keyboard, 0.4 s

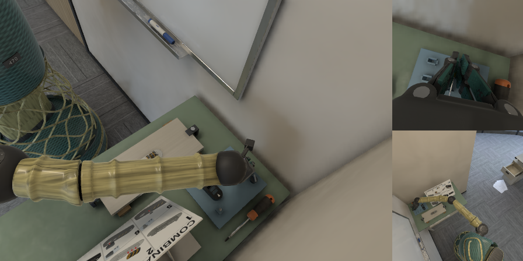R 235 772 311, 44 82 37, 64 0 -76, 7. Base. Camera 1595, 8 87 49, 100 -10 0

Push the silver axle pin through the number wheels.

> a1 r16 x6
